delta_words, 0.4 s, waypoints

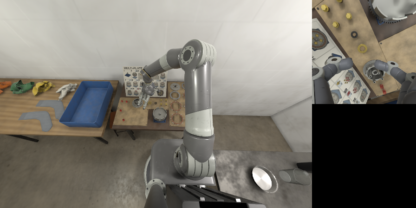R -58 759 567, 0 100 0, -53 0 -85, 46, tips 0 -36 159, 30 124 157, 0 33 160, -30 123 159. Camera 875, 0 84 55, 100 0 0

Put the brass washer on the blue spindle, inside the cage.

R left 4 down 77 away 7 ccw 1 open 1t500500499i500500501m500501500r500503497
